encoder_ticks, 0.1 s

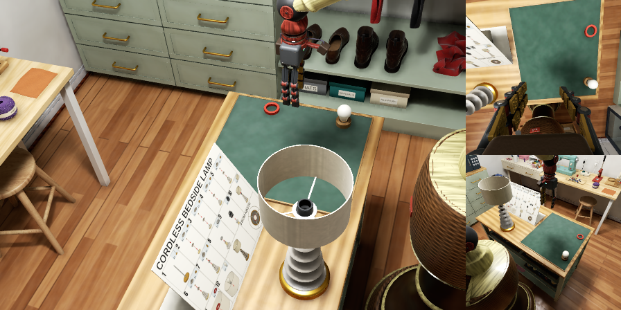R joints 15 5 27 92 1 57 -5, 554 -137 349, -1 2 -100, -18 -98 -1, 66. Torso joints 307. Base. Camera 385 994 1383, 21 -63 -75, -97 -21 -9
2222,2107,2361,3090,2059,2691,1988,66,307,0,0,2048

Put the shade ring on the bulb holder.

2269,2186,2363,3029,2051,2670,1848,66,307,0,0,2048
